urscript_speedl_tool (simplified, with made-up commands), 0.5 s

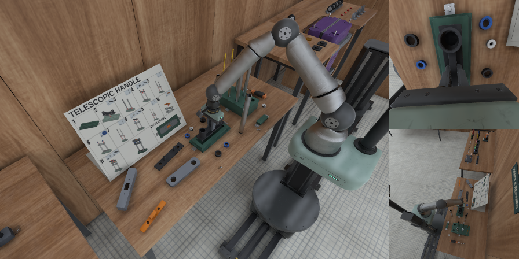R 88 881 819, 0 100 0, -72 0 69, 13. Base. Camera 1633, 0 74 67, 100 0 0

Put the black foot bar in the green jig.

speedl(in_tool([-0.001, 0.000, 0.033, 0.00, 0.00, 0.00]), a=5)
rq_move(255)
set_base([0.000, 0.000, 0.000])
